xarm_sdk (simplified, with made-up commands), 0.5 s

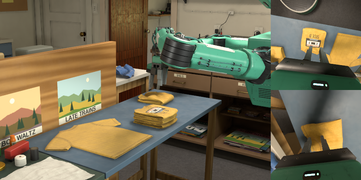R 706 -32 74, 13 0 -99, -99 -1 -13, 33. L 467 310 196, 1 1 -100, 1 100 1, 25. Base. Camera -327 1707 579, 54 -80 -25, -83 -56 1
right.set_servo_cartesian([706.1, -31.8, 74.2, -172.6, 0.1, -89.3])
right.set_gripper_position(255)
left.set_servo_cartesian([467.2, 309.6, 196.5, 179.2, 0.8, 179.7])
left.set_gripper_position(195)
base.move(0.0, 0.0, 0.0)

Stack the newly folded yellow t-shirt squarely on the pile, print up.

right.set_servo_cartesian([635.2, -3.0, 73.0, -176.1, 0.1, -89.3])
right.set_gripper_position(309)
left.set_servo_cartesian([467.2, 309.7, 196.2, 179.1, 0.8, 179.7])
